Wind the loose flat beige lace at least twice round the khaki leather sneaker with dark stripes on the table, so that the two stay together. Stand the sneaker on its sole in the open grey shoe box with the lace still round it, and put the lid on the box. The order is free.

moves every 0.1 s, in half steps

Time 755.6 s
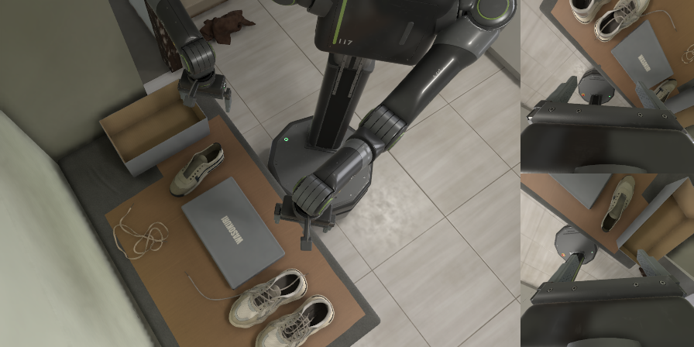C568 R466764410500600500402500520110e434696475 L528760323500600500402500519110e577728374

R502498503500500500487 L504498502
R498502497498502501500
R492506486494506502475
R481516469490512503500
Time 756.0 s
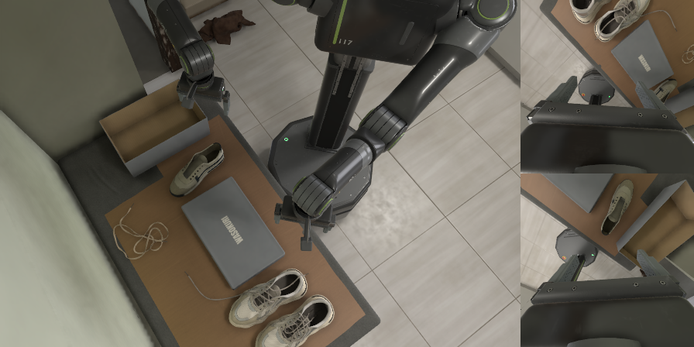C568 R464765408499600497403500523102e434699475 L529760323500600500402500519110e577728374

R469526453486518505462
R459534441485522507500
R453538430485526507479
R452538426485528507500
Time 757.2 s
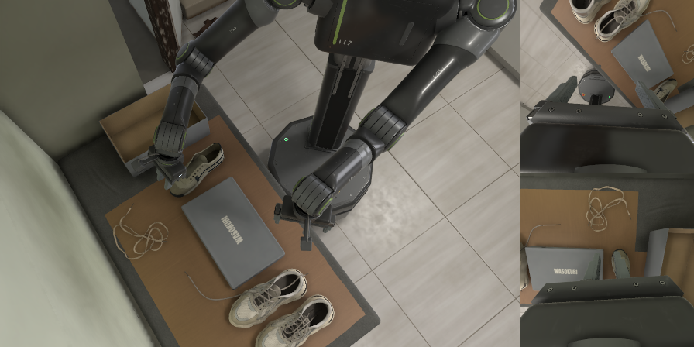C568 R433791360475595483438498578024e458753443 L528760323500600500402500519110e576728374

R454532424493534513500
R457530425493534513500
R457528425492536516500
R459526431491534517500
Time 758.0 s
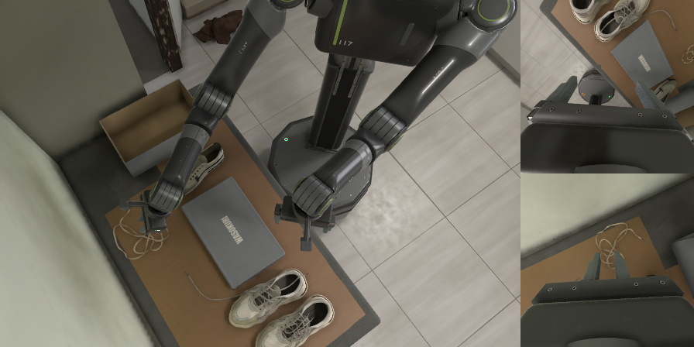C568 R418802333453587489475499597024e471750409 L528760323500600500402500519110e576728374

R498498497
R501496502498500501500
hold
hold
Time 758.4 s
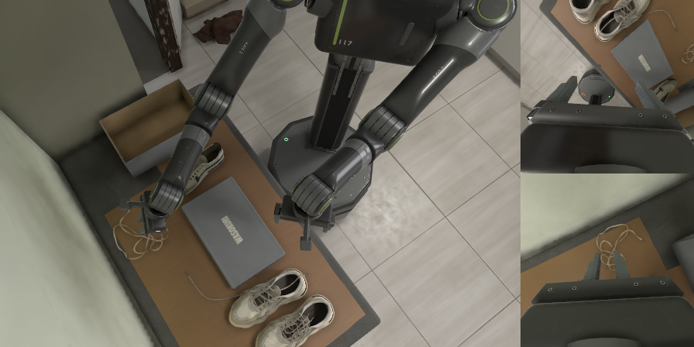C568 R418802333452587488476500597024e472750408 L528760323500600500402500519110e576728374

R502502503 L504502502
R502512503e501510492 L504514502e501508494
R502526503e501526492 L505528504e501524494
R501538502e501534492 L505540504e501534494
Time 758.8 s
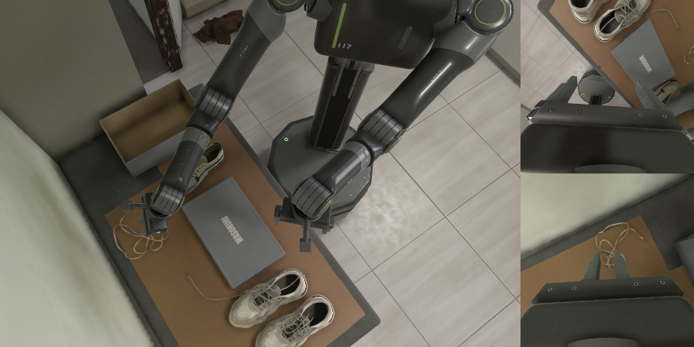C568 R418807333452587488476500597024e472754408 L529765323500600500402500519110e576732374

R501548502e504536489 L502550503e502536496
R504546502e504536489 L502550503e502536496
R504538502e503536490 L502540503e501534494
R502536503e501536492 L505538504e501534494
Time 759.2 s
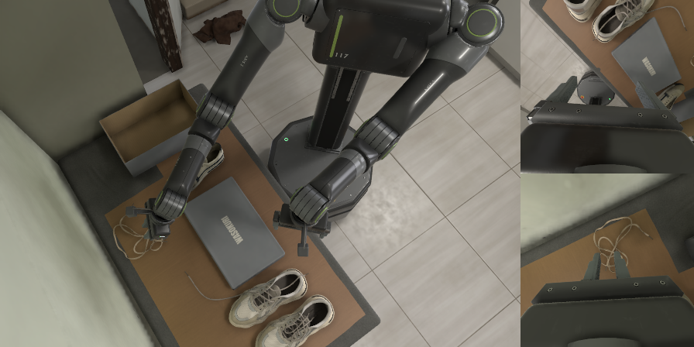C568 R418818333452587488476500597024e472763408 L528776323500600500402500519110e576741375

R502536503e501536492 L505538504e501534494
R502538503e501536492 L502538503e501532494
R502538503e501536492 L502538503e499532493
R502538503e501536492 L504540502e501534494
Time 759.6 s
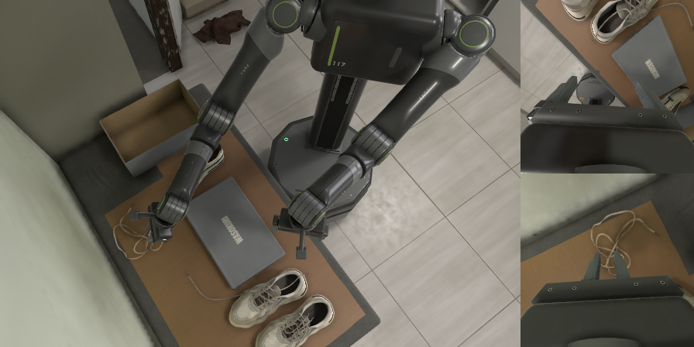C568 R418827333452587488476500597024e472772408 L528785323500600500402500519110e576751375

R504536502e501536492 L504538502e501534494
R504526502e499536493 L504528502e499530493
R502512503e499522493 L502514503e499516493
hold
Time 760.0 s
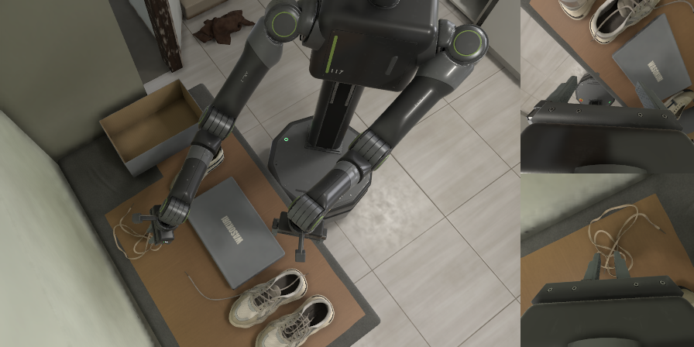C568 R418832333452587488476500597024e472780408 L528790323500600500402500519110e576758374

hold
hold
hold
R503500500
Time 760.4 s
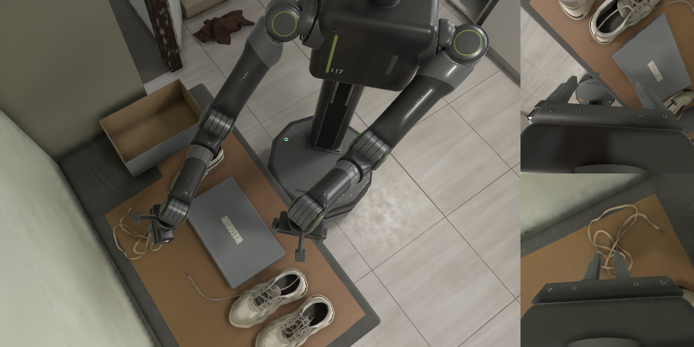C568 R418832333452587488476500597024e472780408 L528790323500600500402500519110e576758374

R502510499 L504498502
R500522500
R498534501498500501500
R497540500
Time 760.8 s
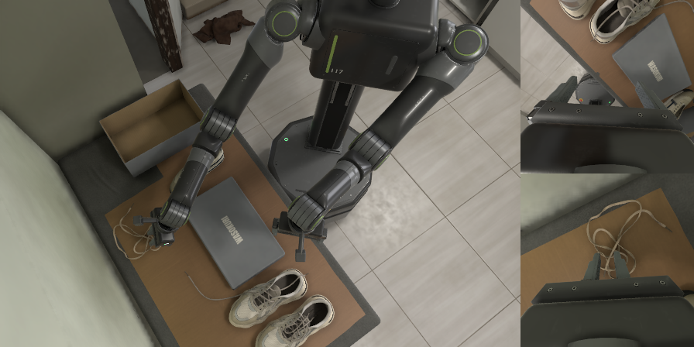C568 R417839333452587488476500597024e473780407 L528790323500600500402500519110e576758374

R498536501
R501526502
R501516502
R502508503
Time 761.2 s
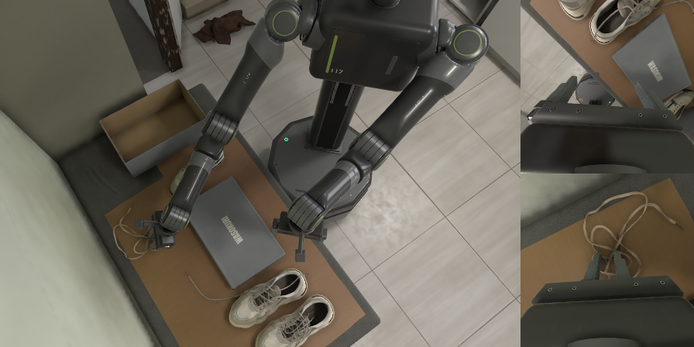C568 R416845332451586488476500597024e474779404 L528790323500600500402500519110e576758374

hold
hold
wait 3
R508496507
hold
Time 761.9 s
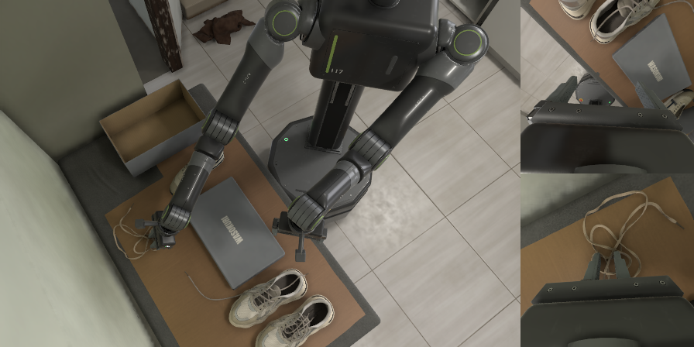C568 R417845332451586488476500597024e475779404 L528790323500600500402500519110e576758374

R504494505
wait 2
R502498503
R502500503
hold
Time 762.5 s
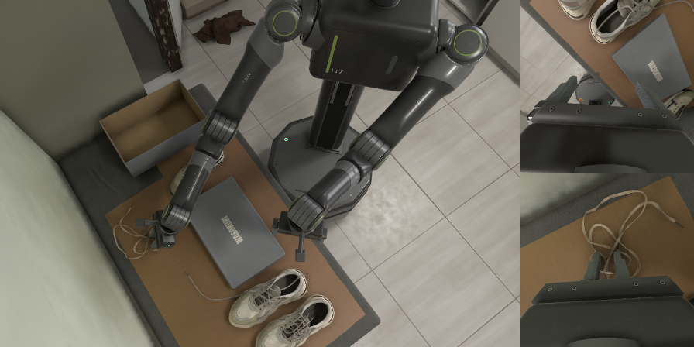C568 R417845333451586488476500597024e475779404 L529790323500600500402500519110e576758374

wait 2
R502498503500500500490
R502498503500500500490
R502496503500500500490
hold
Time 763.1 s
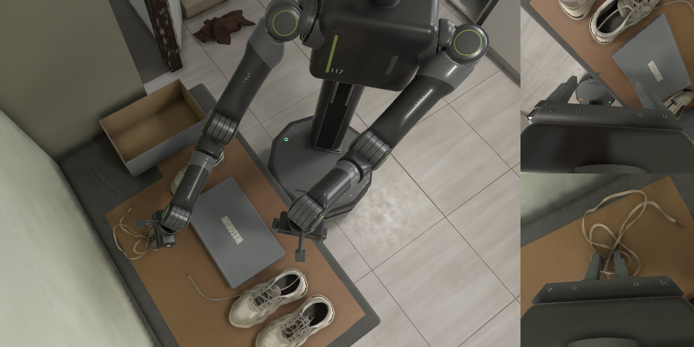C568 R417845333451587488476500597015e475779404 L528790323500600500402500519110e576758374

R502496503500500500492
R502496503498500501493
R502496503498500501493
R504496502500500500487
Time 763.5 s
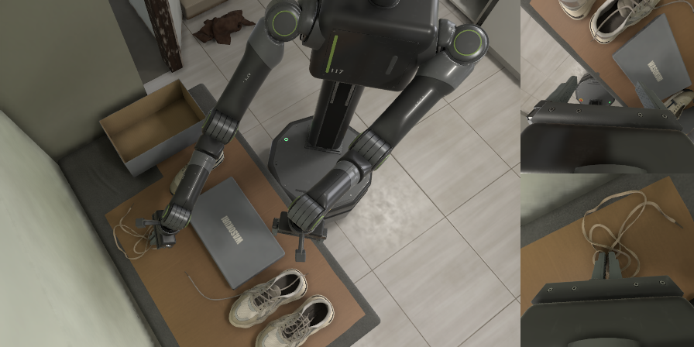C568 R417845333451586487476500597005e475780405 L528790323500600500402500519110e576758374

R504496502
hold
hold
hold
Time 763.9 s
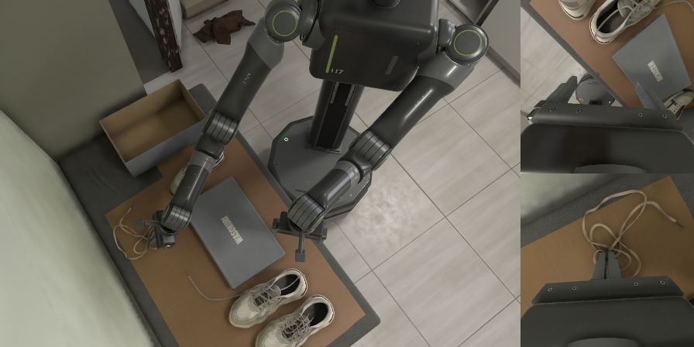C568 R417845333451586488476500597002e475779404 L528790323500600500402500519110e576758374

hold
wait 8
R502494503 L502496503
R502484503e501480489 L502486503e501480494
R502472503e501466489 L504474505e502468496
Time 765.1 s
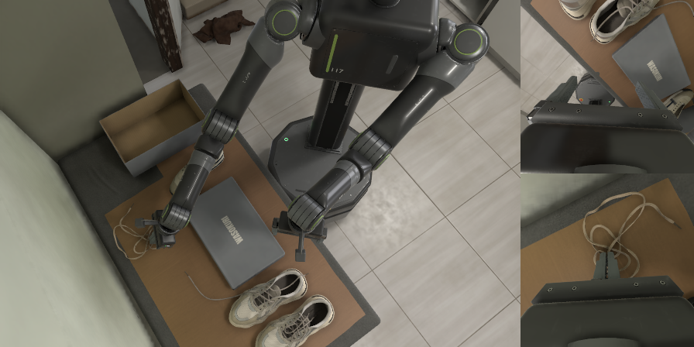C568 R417843333451586488476500597002e474779405 L528788323500600500402500519110e576757374

R504460502e503456490 L505462504e501458494
R505450504e501456494 L505452504e499452493
R504446505e499456496 L504448502e501448492
R502452503e501454492 L502456503e499450493
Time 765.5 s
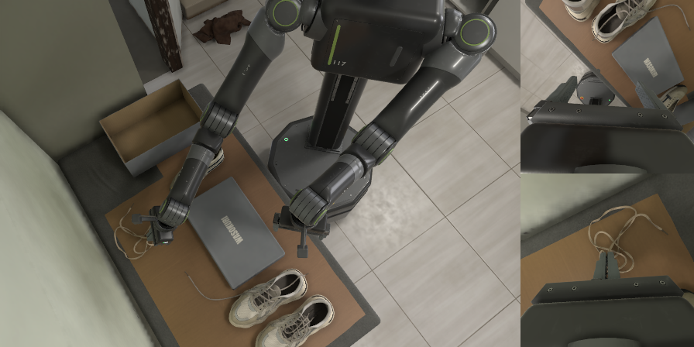C568 R417833333451586487476500597002e474771405 L529778323500600500402500519110e576748374

R502458503e501452489 L502460503e501452494
R504458502e501452489 L502460503e501452494
R504460502e501452489 L504462502e501454494
R505458504e501454489 L504460502e501454494
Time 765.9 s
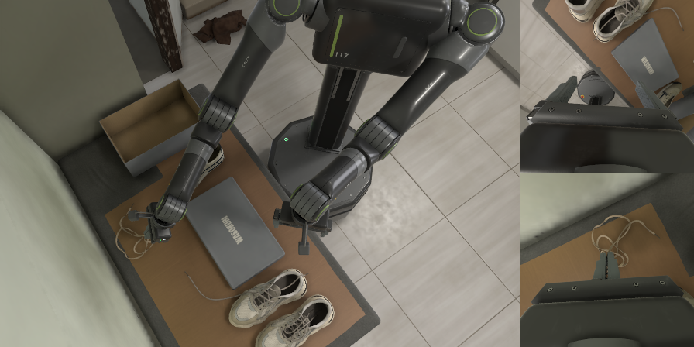C568 R417825333451586487476500597002e474762405 L528770323500600500402500519110e576740374

R504456505e503454490 L504460502e501454494
R502458503e501452489 L502458503e501452494
R502458503e501452489 L504460505e501454494
R502458503e501452489 L504460505e501454494
